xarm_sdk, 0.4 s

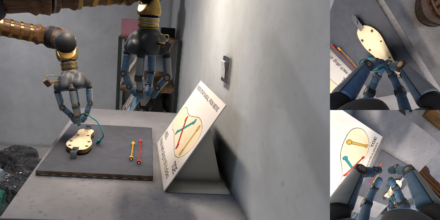R 886 -211 271, 0 0 -100, -97 26 0, 30, tips 0 -25 179, 25 0 179, 0 25 179, -25 0 179. L 647 63 103, 21 -16 -96, -97 -15 -19, 4, tips 0 10 180, 12 -1 180, -1 -14 180, -12 0 180. Camera 886 -1251 468, 6 97 -23, 100 -4 7
right.set_servo_cartesian([886.4, -211.4, 271.5, 180.0, 0.2, -105.1])
right.set_gripper_position(130)
right.move_thumb(0.0, -25.0, 178.9)
right.move_index(24.8, 0.0, 178.9)
right.move_middle(0.5, 24.5, 178.7)
right.move_ring(-24.6, -0.1, 179.1)
left.set_servo_cartesian([647.1, 63.1, 103.3, -169.0, -10.8, -83.5])
left.set_gripper_position(19)
left.move_thumb(0.0, 10.2, 180.0)
left.move_index(12.2, -0.5, 180.2)
left.move_middle(-0.7, -13.7, 179.9)
left.move_ring(-12.0, 0.2, 180.0)

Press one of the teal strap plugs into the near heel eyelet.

right.set_servo_cartesian([886.2, -211.0, 271.3, 180.1, 0.1, -105.0])
right.move_thumb(0.0, -24.5, 178.4)
right.move_index(24.6, -0.3, 178.3)
right.move_middle(0.5, 24.6, 178.6)
right.move_ring(-24.9, -0.5, 178.7)
left.set_servo_cartesian([647.0, 64.1, 90.0, -169.1, -10.7, -83.6])
left.set_gripper_position(0)
left.move_thumb(0.0, 2.1, 175.9)
left.move_index(0.1, -0.5, 174.1)
left.move_middle(0.3, -1.7, 173.9)
left.move_ring(-0.9, 0.2, 173.9)
